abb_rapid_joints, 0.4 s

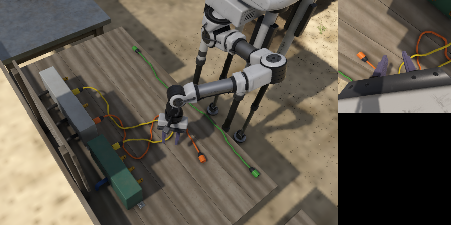R joints -86 108 95 116 91 74 -77, 671 246 103, 19 18 -97, 72 -69 1, 40. Torso joints 617. Base. Camera 1081 673 1133, -39 -43 -82, -79 60 6
MoveAbsJ [-85.9,107.6,94.8,115.7,90.6,73.9,-77.2], vmax, fine, tool0;
g_MoveTo 40.0;
Set_torso [617.3];
Set_base [0.0,0.0,0.0];

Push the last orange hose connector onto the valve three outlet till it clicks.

MoveAbsJ [-96.3,108.0,95.6,119.5,91.7,75.3,-88.2], vmax, fine, tool0;
Set_base [0.2,0.0,0.0];
